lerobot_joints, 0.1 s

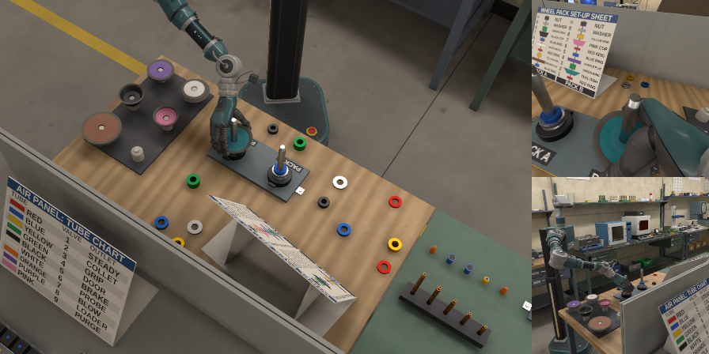R joints 60 60 -87 99 17 -46 121, 622 -257 928, 38 35 -86, 77 -64 8, 96, tips 15 -13 122, 21 110 121, 4 108 124, -12 109 120, -28 104 102. Torso joints 787. Base. Camera 1716 -339 2506, -52 8 -85, 10 99 4
{"j1.pos": 60.5, "j2.pos": 60.1, "j3.pos": -87.3, "j4.pos": 98.8, "j5.pos": 17.1, "j6.pos": -46.4, "j7.pos": 121.4, "grip.pos": 100, "thumb_x.pos": 14.9, "thumb_y.pos": -13.0, "thumb_z.pos": 122.2, "index_x.pos": 20.8, "index_y.pos": 109.7, "index_z.pos": 120.8, "middle_x.pos": 3.6, "middle_y.pos": 107.8, "middle_z.pos": 124.4, "ring_x.pos": -12.0, "ring_y.pos": 108.6, "ring_z.pos": 120.3, "little_x.pos": -28.0, "little_y.pos": 104.3, "little_z.pos": 102.2, "t1.pos": 787.5, "forward.pos": 0.0, "left.pos": 0.0, "turn_left.pos": 0.0}

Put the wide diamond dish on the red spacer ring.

{"j1.pos": 60.5, "j2.pos": 60.1, "j3.pos": -87.2, "j4.pos": 98.8, "j5.pos": 17.1, "j6.pos": -46.3, "j7.pos": 121.4, "grip.pos": 96, "thumb_x.pos": 14.5, "thumb_y.pos": -8.5, "thumb_z.pos": 123.2, "index_x.pos": 21.0, "index_y.pos": 108.5, "index_z.pos": 121.4, "middle_x.pos": 4.1, "middle_y.pos": 105.3, "middle_z.pos": 124.9, "ring_x.pos": -12.2, "ring_y.pos": 107.2, "ring_z.pos": 121.0, "little_x.pos": -27.9, "little_y.pos": 105.1, "little_z.pos": 102.3, "t1.pos": 787.4, "forward.pos": 0.0, "left.pos": 0.0, "turn_left.pos": 0.0}
